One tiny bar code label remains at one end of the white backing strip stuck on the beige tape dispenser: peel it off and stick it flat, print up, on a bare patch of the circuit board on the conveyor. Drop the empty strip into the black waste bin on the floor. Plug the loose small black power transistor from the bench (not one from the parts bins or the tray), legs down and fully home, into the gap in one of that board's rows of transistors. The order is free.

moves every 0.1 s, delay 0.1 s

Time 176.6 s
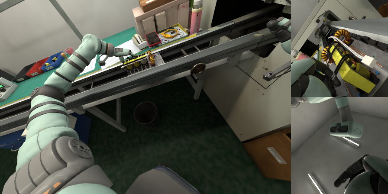C552 R562536306435453559466448422009t513524604i513555605m506536562e602571226 L464579370517598512403518485011t514477590i515444592m505464562e395549302

L505498499t500501500
L504498499
L504498499
L504498499
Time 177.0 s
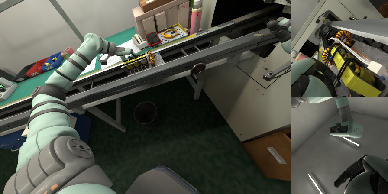C552 R562536306435453559466448422009t513524604i513555605m506536562e601571226 L466579370517598512403518485011t514478590i515444592m505464562e396549303

L504498499
L503498500
L502499500
L501500500
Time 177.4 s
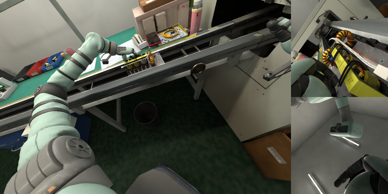C552 R562536306435453559466448422009t513524604i513555605m506536562e601571226 L468579371517598512403518485011t514478590i515444592m505464562e397550304

L501500500
L500500500
L500500499
hold
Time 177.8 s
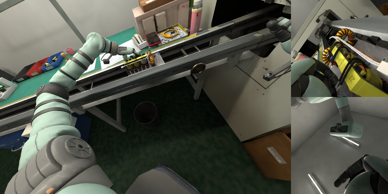C552 R562536306435453559466448422009t513524604i513555605m506536562e601571226 L468580372517598512403519485011t514478590i515444592m505464562e398551305

hold
hold
L499497497
L498494497
